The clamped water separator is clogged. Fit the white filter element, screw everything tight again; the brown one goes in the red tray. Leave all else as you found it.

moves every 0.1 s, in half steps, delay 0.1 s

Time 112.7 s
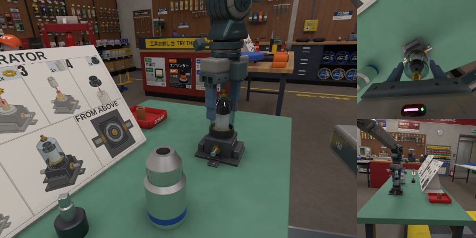C522 R523542363499600499569501572070e597452400

R500502500502382500500e485536549
R500502500500382498500
R500502500500382498500
R500500500500382500500e481546547
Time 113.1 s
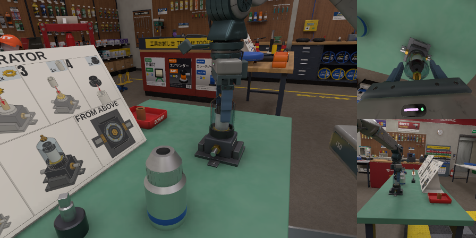C522 R523543363499600499494501600070e594459410

R500500498500410500500e482544543
R500502502500454500500
hold
R502500498500500500476
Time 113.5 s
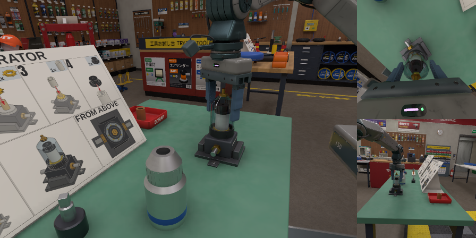C522 R523543363499600500445500584070e591466418

hold
hold
hold
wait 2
R500500500500544500500
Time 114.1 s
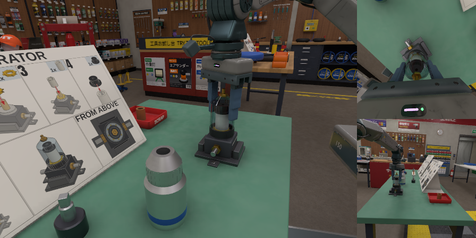C522 R523543363499600499446500584057e591466418

R500500500500590500500
R500498500500614500500
R500498500500616500500
R500498500500616500500
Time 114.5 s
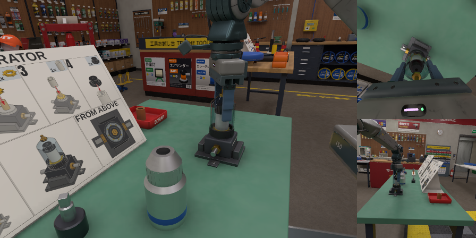C522 R523543363499600499502501600057e593461412

R500498500500616502500e514468458
R500498500500614502500
R500498500500614502500
R500498500500616502500
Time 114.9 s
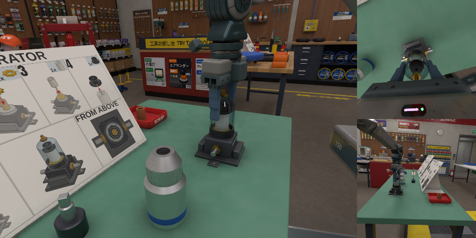C522 R523543363499600499573501568057e596454404

R500496500500616502500
R498496500500616502500
R498496500500614502500
R498496500500614502500
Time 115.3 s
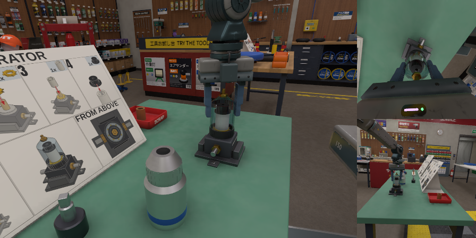C522 R523543363500600499600500493057e598449394

R498496500500616502500
R498496500500616502500
R498496500502616502500e506490471
R498496500502614502500
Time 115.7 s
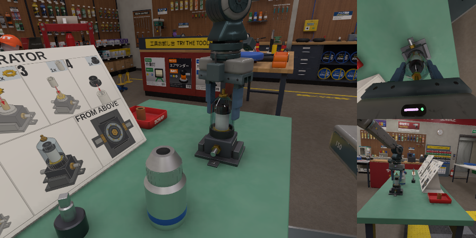C522 R523543363500600499564499423057e599446387

R498496500502614502500
R498494500502616502500
R498494500502616502500
R498494500502616502500
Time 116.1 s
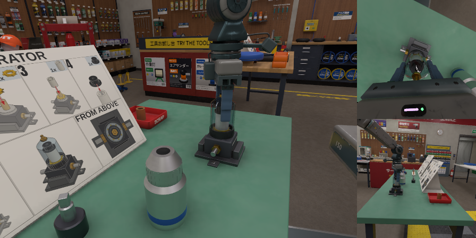C522 R523544363499600499489499401057e600445381

R498494500502614500500
R498494500502614500500
R498494500502616500500
R498494500502616500500
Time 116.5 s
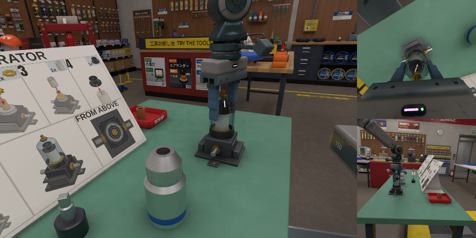C522 R523544363499600499421498439057e601444376

R498494500502616500500e502498486
R498494500502614500500
R498494500500612500500
R498494500500594500500
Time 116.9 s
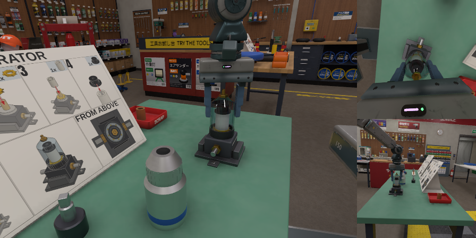C522 R523544363499600499401499515057e601443373

R498494500500572500500
R498494500500548500500
R498494500500532500500
R498494500500522500500
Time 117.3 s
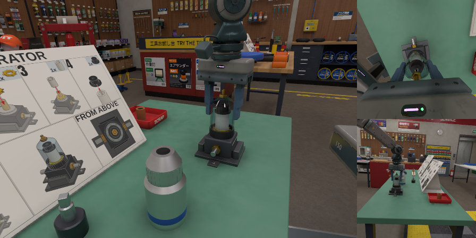C522 R523544363499600499418499557057e601443370

R498494500500516500500
R498494500500512500500
R498494500500508500500
R500500500500500500500
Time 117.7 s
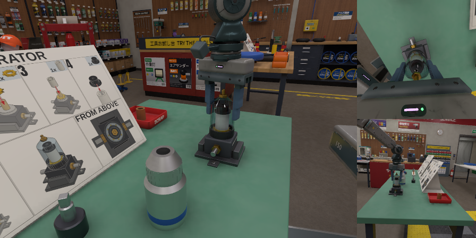C522 R523544363499600499423500564057e601443369

hold
hold
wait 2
R500500500500498500528
hold
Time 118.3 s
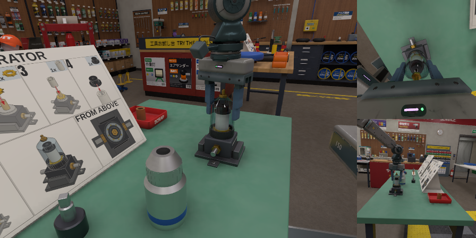C522 R523544362499600499424500565058e601443369

hold
hold
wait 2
R500478502
R500452502500496502500
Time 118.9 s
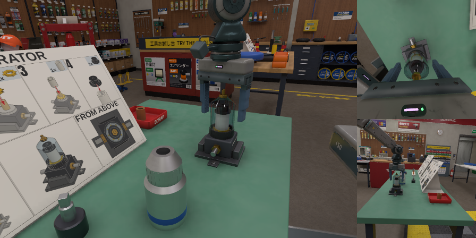C522 R523544362499600499423500564085e601443369

R498420500502482514500
R498402498501464524525
R510398501505450536500
R529408502510442541500
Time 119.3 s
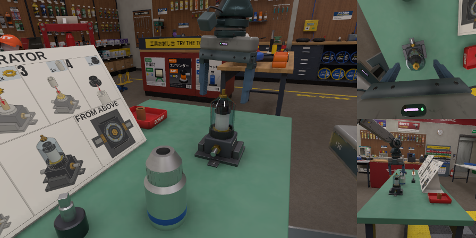C522 R523530362491600499416492554106e610439369

R557428500514440544500
R575446499516442542500
R571466502517454534500
R553478502514468524500
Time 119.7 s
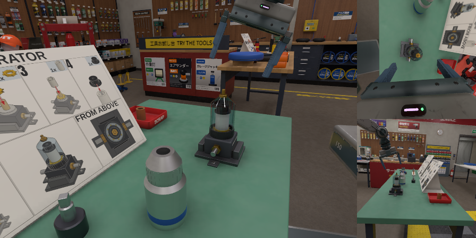C522 R532515363462592498409463516110e638434365

R526490500508482511500
R510496501
hold
hold
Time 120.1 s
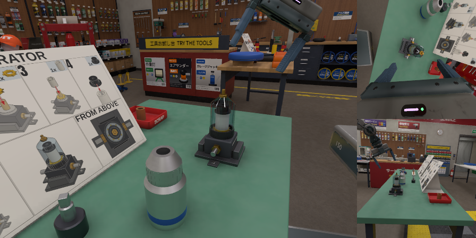C522 R540511363452588497412452499110e652434363

hold
hold
hold
hold
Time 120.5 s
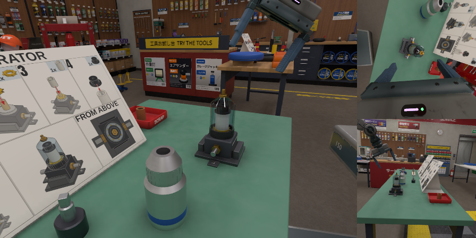C522 R539512363452588497412452499110e652434363

hold
hold
hold
hold
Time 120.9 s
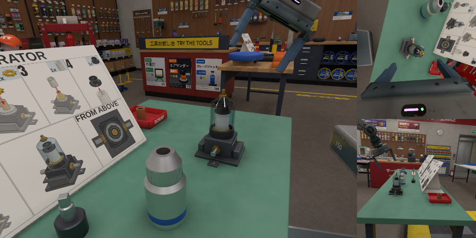C522 R539512363452588497412452499110e651434363

done
